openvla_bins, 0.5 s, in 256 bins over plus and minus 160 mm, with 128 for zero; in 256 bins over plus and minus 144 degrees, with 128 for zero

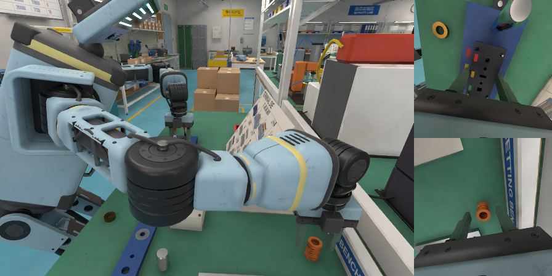R 238 230 474, 1 91 42, 99 4 -11, 55. L -113 13 923, 0 91 41, 99 5 -11, 58. Base. Camera 449, 0 -91 -42

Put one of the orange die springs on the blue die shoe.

128 128 128 128 128 128 40 128 129 128 128 128 128 169 128 128 128
